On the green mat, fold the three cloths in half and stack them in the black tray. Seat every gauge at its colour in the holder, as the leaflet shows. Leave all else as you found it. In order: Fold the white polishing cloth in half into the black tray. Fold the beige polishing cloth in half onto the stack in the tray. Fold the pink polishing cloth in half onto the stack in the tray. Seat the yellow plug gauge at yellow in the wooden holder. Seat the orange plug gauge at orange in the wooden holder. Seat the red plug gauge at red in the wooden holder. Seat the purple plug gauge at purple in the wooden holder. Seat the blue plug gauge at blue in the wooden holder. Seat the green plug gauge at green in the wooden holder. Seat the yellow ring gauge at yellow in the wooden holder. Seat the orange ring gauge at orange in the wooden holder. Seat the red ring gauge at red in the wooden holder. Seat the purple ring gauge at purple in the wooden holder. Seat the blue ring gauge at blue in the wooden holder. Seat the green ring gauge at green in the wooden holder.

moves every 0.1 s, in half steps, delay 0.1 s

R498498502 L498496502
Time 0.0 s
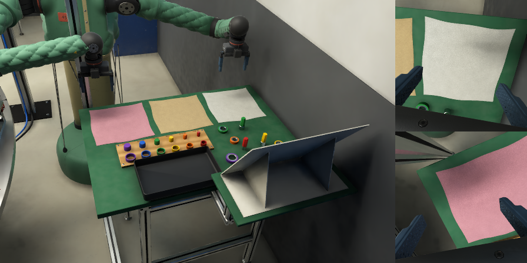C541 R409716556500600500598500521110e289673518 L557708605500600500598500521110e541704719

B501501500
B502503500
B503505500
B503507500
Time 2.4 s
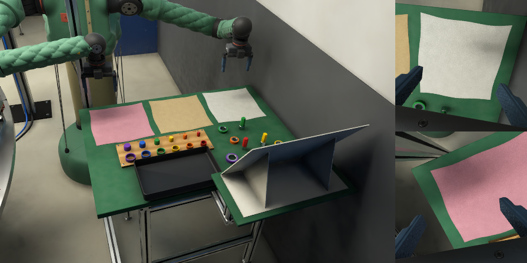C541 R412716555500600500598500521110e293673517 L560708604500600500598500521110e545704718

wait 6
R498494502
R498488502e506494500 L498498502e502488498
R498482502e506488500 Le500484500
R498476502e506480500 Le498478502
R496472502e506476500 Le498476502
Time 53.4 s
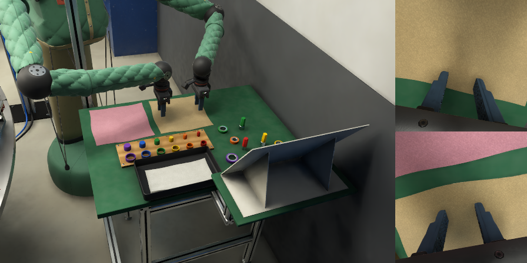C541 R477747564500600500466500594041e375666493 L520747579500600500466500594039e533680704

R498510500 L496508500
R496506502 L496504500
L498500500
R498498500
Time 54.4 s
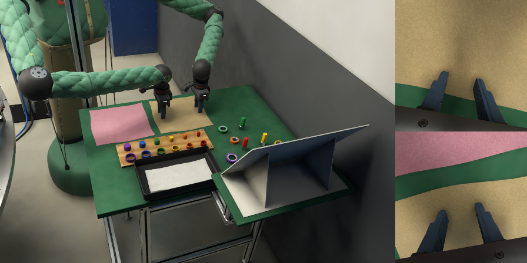C541 R477750564500600500466500594041e375668493 L519750579500600500466500594039e533680704

R496498498 L496496498
hold
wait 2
L498498502
R498500502 L498500502
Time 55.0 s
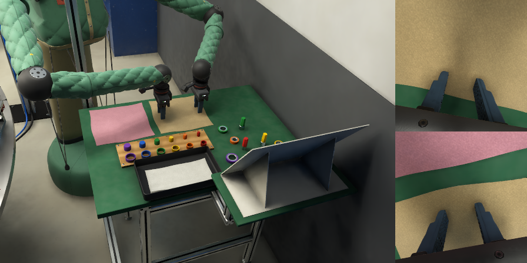C541 R477750563500600500466500594041e375668493 L519750579500600500466500594039e532680704

R498502502 L498502500
R496504500 L498502500
R496504500 L496502500
R498504500 L496504500
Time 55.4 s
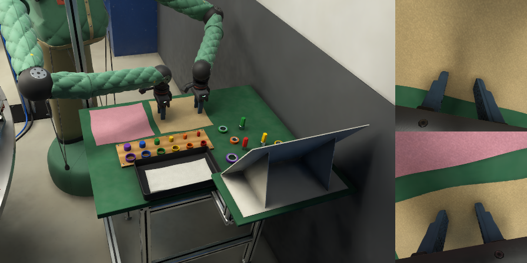C541 R477751564500600500466500594041e375668493 L519751579500600500466500594039e532681704

R498504500500500500497 L498504500
R498504500500500500509 L498504500
hold
hold
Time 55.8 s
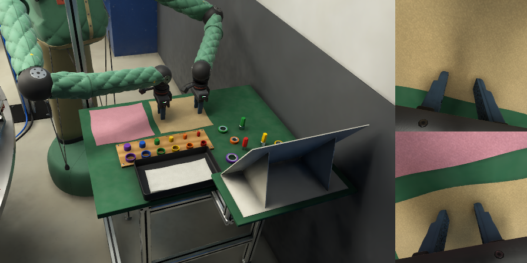C541 R477751564500600500466500594039e375668494 L519751579500600500466500594039e532681703

R498502500500500500496 L498502500500500500497
hold
R496502500500500500495
hold
R496502500500500500496 L496502502500500500495
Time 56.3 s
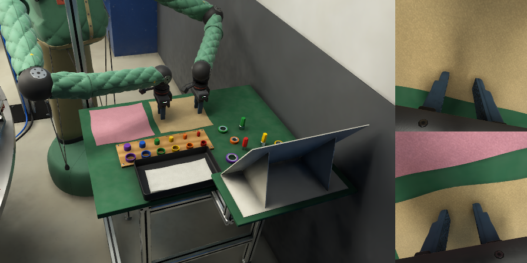C541 R477751564500600500466500594035e375668494 L519751579500600500466500594036e532681703

hold
hold
hold
R496502500500500500495 L498502500500500500495
hold
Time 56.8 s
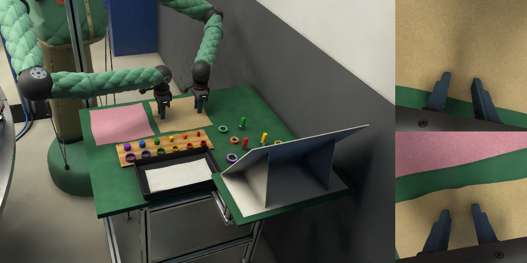C541 R477751563500600500466500594027e375668494 L519751579500600500466500594027e532681703

hold
hold
R496504500500502500496 L498502502500500500496
hold
R496502502500500500500
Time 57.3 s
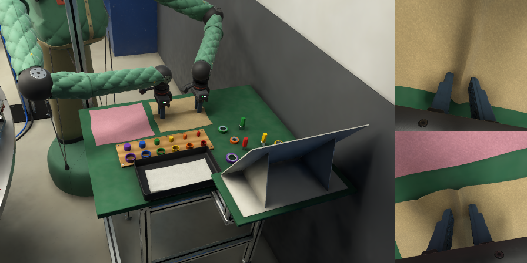C541 R477751563500600500467500594024e375668494 L519751579500600500466500594024e532681703

hold
R498504500500500500495 L498502500500500500495
hold
R496502500
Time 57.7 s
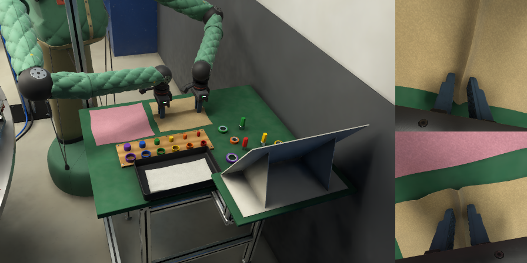C541 R477751564500600500466500594019e375668494 L519751579500600500466500594019e532681703

hold
R498502500500500500496 L498502502500500500496
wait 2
R496504502
R496504500500500500495 L498502502500500500495
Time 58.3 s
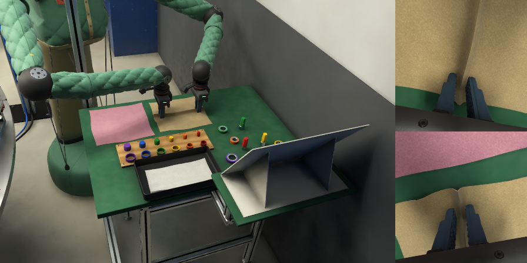C541 R477751563500600500466500594016e375668494 L519751579500600500467500594016e532681703

R496502500
hold
hold
R496504500500500500497 L498502500500500500497
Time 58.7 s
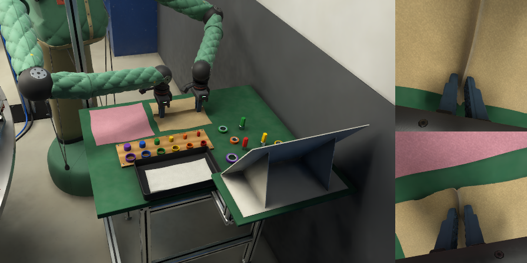C541 R477751563500600500466500594007e375668494 L519751579500600500467500594008e532681704

hold
hold
hold
R496502500500500500497 L498502502500500500497
hold
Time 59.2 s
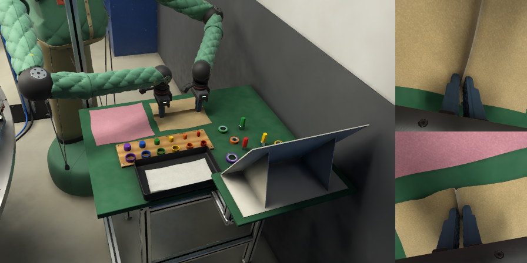C541 R477751564500600500466500594002e375668494 L519751579500600500467500594002e532681704

R498498500500500500505 L498496500500500500505
hold
hold
hold
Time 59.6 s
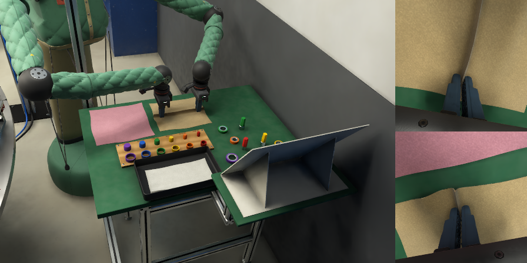C541 R477751563500600500466500594005e375668494 L519751579500600500467500594005e532681704

hold
R496498500500500500495 L498498500500500500495
hold
hold
hold
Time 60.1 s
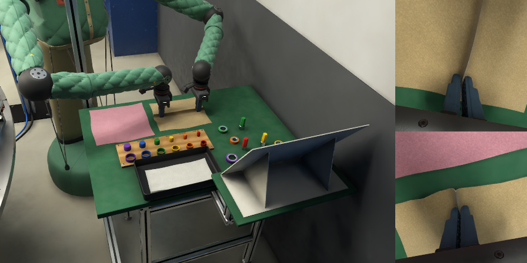C541 R477751563500600500466500594002e375668494 L519751579500600500467500594005e532681704

hold
hold
hold
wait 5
R498494502 L496492502
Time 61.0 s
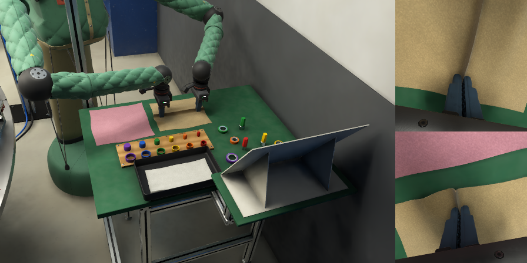C541 R477751563500600500466500594002e375668494 L519751579500600500467500594002e532681703

R498488502 L496488502
R498476500 L498478500
R498468500 L498468500
R498460500 L498460500
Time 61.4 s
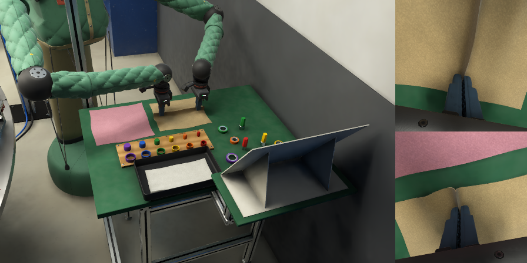C541 R477747563500600500466500594002e375667493 L519748579500600500467500594002e533680704

R498456500 L498456500
R498454500 L498454500
R496456502 L496454500
R496454500 L496454500
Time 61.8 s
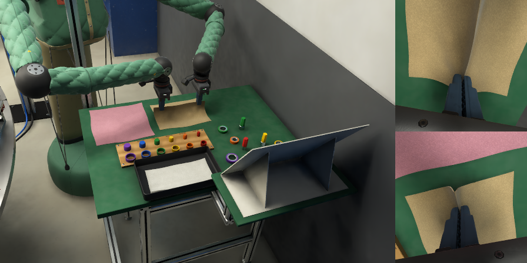C541 R476738564500600500466500594002e375663492 L519738579500600500467500594002e534677704

R498454500e506476496 L498452500
R498454500 L498454500
R498454502 L498454500
R498454500 L498454502
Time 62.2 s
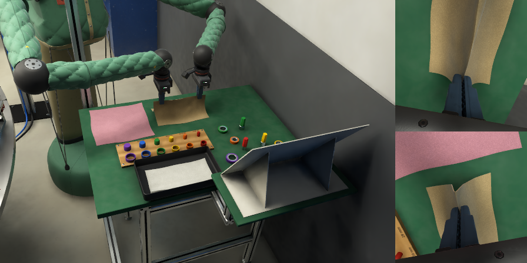C541 R477730564500600500466500594002e375658490 L519730579500600500467500594002e535675704

R496456500 L498454500
R496458500 L498458500
R498464500 L498464500e506488490
R498472500 L498472500
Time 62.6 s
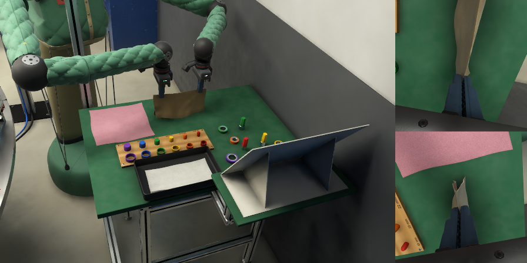C541 R477721563500600500466500594002e375654489 L520722579500600500467500594002e536672704

R498482500 L496480500
hold
hold
R496496502
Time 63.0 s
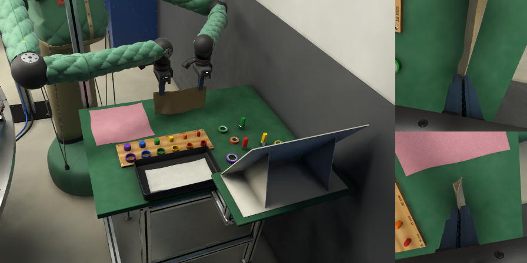C541 R477720563500600500466500594002e375653489 L519720579500600500467500594002e536671704

hold
L498496502
hold
R498498500
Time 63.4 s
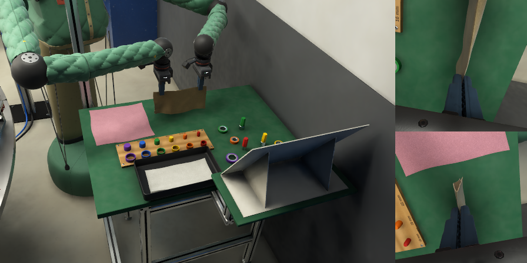C541 R477720564500600500466500594002e375653489 L519720579500600500467500594002e536670704

hold
hold
hold
hold
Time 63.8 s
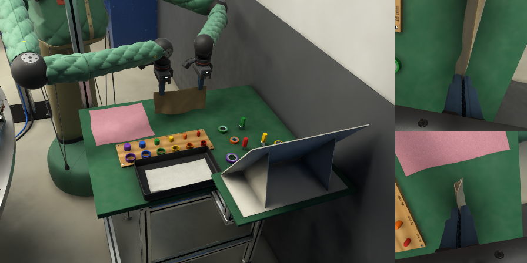C541 R477720563500600500466500594002e375653489 L519720579500600500467500594002e536671704

R498494496 L498494496
R500492492 L500492492
R502488486 L504488484
R505484480 L505482478
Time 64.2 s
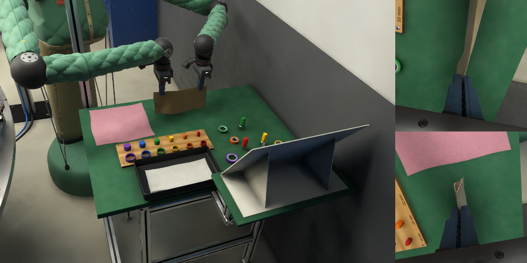C541 R477719561500600500466500594002e375652489 L520719576500600500467500594002e536671702

R509478470 L507478470
R509476462 L509474464
R509472454e492484492 L509472454
R509472448e492482492 L509472448500500498500
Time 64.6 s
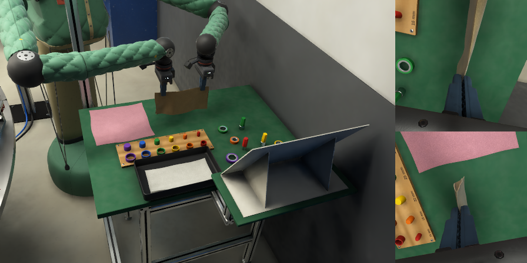C541 R479715554500600500466500594002e373649487 L522715570500600500467500594002e537672694

R504472440e488480490 L504474440
R498478434 L500476436
R492482432 L492480432
R486486430 L484486430
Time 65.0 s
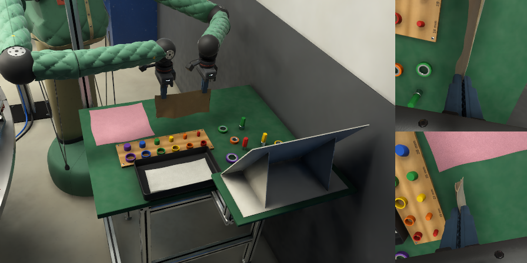C541 R480711540500600500466500594002e367645484 L522711555500600500467500594002e537674681

R480490427 L480490429
R476494423500498498500 L474494425e490512412
R474496421 L472496423500498500500e488510410
R472498421 L472496423
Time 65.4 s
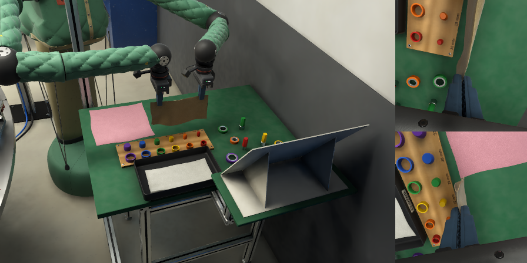C541 R475710524500600501466500594002e358644480 L518710539500600500466500594002e536676665

R474498423 L474496425
R476498423e472498491 L476496425
R480498427498498500500e476498493 L480498427498498498500
R484498430e482496494 L486498430
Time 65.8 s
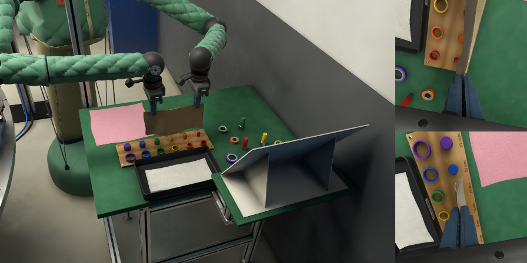C541 R471710510500600500465500594002e349643477 L514710526500600500465500594002e532677649

R490500434 L490498434
R496500436 L496500436
R502500440 L500502440
R506500442 L506500442
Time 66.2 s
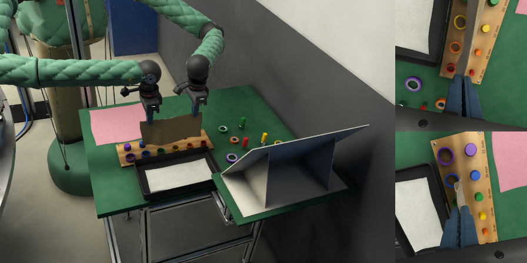C541 R471711495500600500465500594002e346642476 L513711511500600500465500594002e528677636

R509502446 L509500446
R509502448 L509502446
R509502454 L511502452
R509500460500500500500 L509500460e481488449
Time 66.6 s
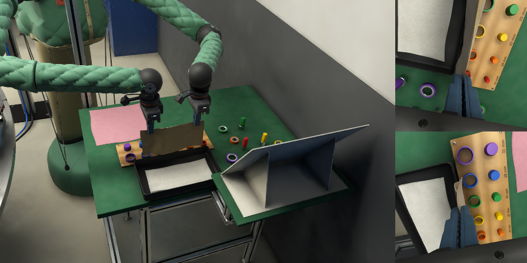C541 R473712484500600500465500594002e346643477 L516712500500600500465500594002e524676626

R507500468 L507498468
R505498476 L503498476
R502498484 L502498484
R502498488 L502498490
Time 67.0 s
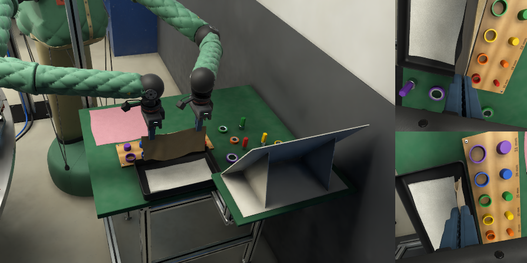C541 R474712479500600500465500594002e348643477 L517713495501600500465500594002e523674622

hold
hold
hold
hold
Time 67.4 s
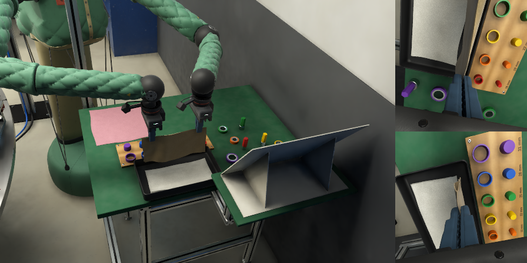C541 R475713479500600500465500594002e348643477 L517713495501600500465501594002e522674621

hold
hold
hold
hold
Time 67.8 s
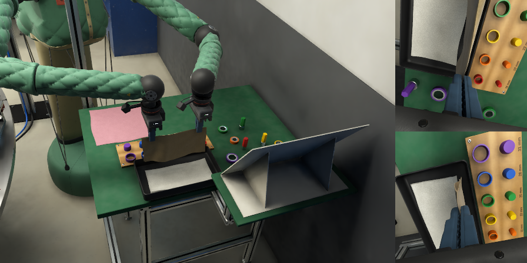C541 R475713479500600500465500594002e348643477 L517713495501600500465501594002e522674621

hold
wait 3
R498500500 L498500500
R498504500 L498504500
R498512500e516508506 L498512500
